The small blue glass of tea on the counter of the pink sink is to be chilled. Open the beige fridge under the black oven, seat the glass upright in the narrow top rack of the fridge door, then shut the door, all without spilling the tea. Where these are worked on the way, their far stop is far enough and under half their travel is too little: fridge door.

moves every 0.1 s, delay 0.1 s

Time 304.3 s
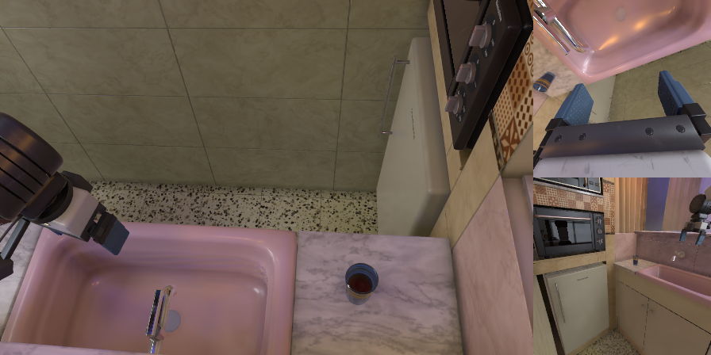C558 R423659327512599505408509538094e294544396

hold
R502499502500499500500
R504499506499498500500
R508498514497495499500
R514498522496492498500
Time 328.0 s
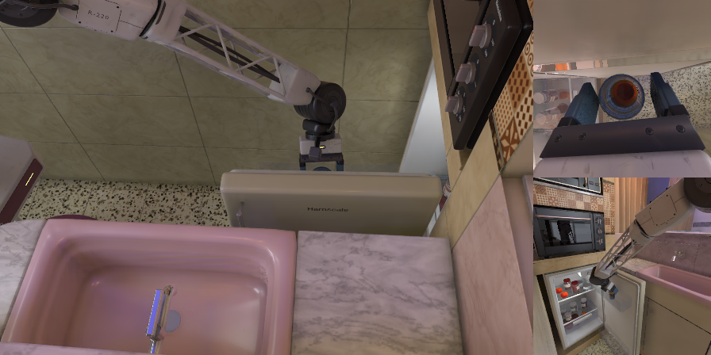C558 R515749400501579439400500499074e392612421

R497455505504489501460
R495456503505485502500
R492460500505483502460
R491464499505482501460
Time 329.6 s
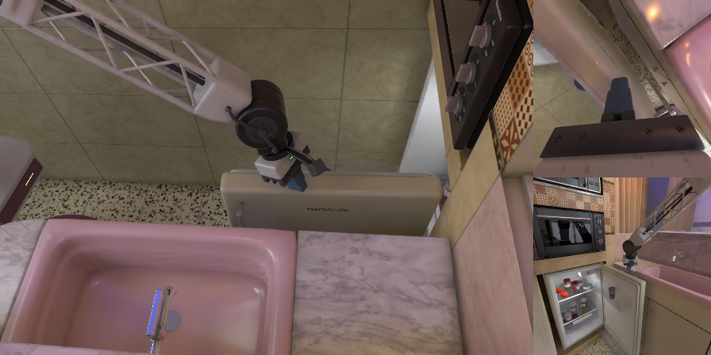C558 R500710372531593481447500415000e357574400

R494523482501491502500
R497529491
R499530499500498500500
R500525502
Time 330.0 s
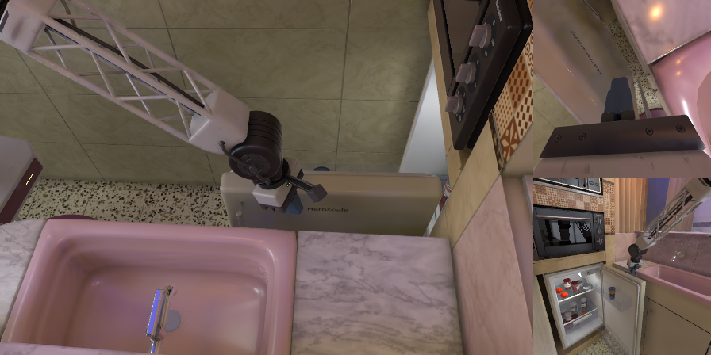C558 R498720366531594485457500410000e360577395

R500515501500500500500
R500506501
hold
hold
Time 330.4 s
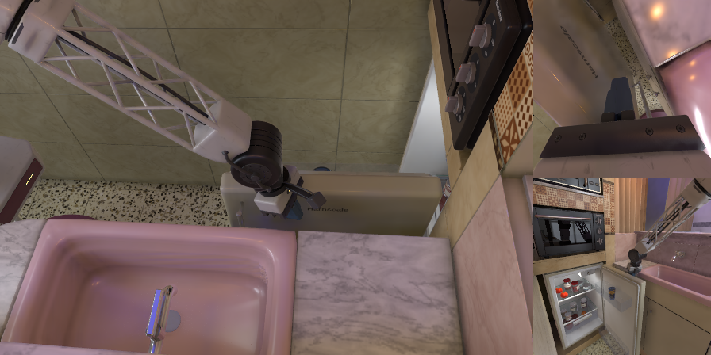C558 R498726366531594486458500409000e363580394

hold
R500500503
R501500506
R501500510500499500500
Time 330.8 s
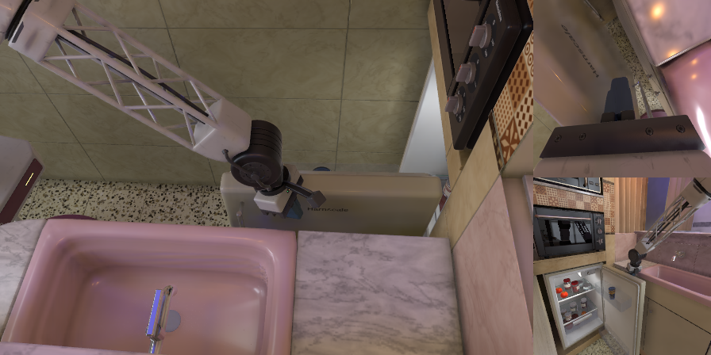C558 R498726367531594486458500409000e363580395

R501500514
R501500517500498500500
R501500520500497500500
R502500526500496499500
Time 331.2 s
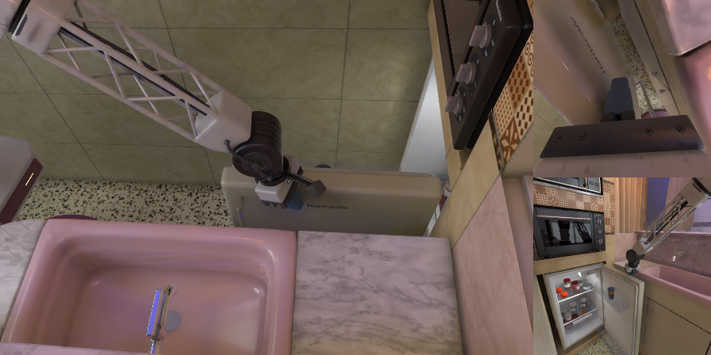C558 R498726372531594486459500409000e363579397

R503500532499495499500
R505500539499494499500
R508500543500493499500
R512500547500492499500
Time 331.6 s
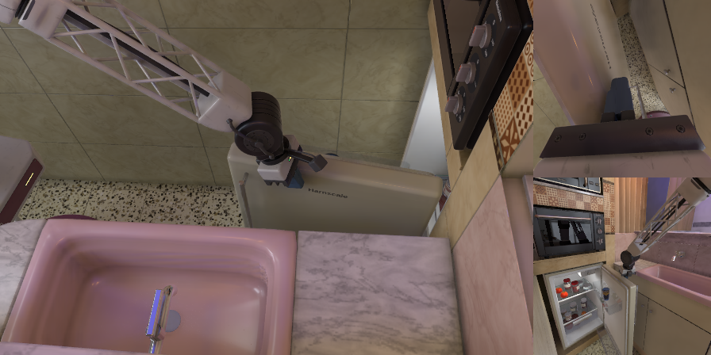C558 R500725387534593488467500406000e363579402

R515500547500491499500
R519501547499491497500
R522501546499492496500
R525502544499493495500
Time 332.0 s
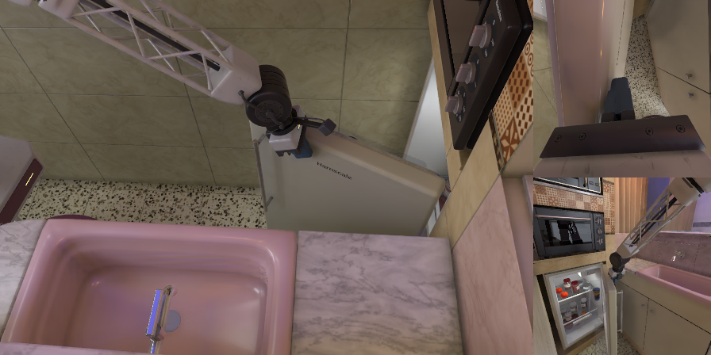C558 R506726407538592492479500402000e365580410

R528502541499493493500
R531502540499494492500
R534502538499494492500
R537502536499494492500
